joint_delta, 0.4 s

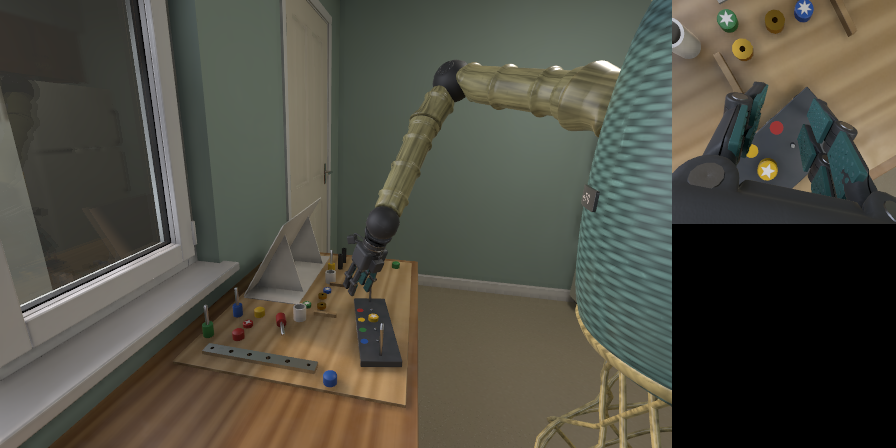R joints 110 42 27 120 -133 -50 -49, 640 -314 108, 34 -17 -92, -55 -83 -5, 44. Torso joints 822. Base. Camera 332 539 563, 39 -88 -28, -91 -41 1

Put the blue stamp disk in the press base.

R485501532310878579344500 T501 B500500500
